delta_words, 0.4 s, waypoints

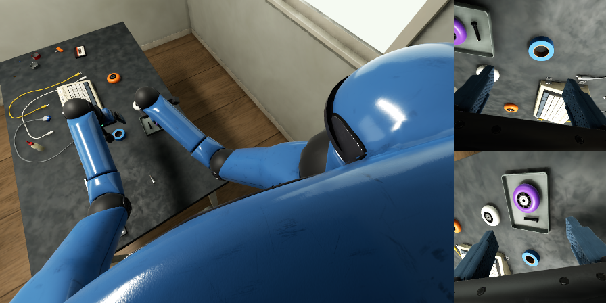R -304 663 495, -25 89 39, 48 46 -74, 93. L -485 664 445, -18 91 38, -89 1 -45, 94. Base. Camera 819, 0 90 44, 100 0 0

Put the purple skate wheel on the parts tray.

done
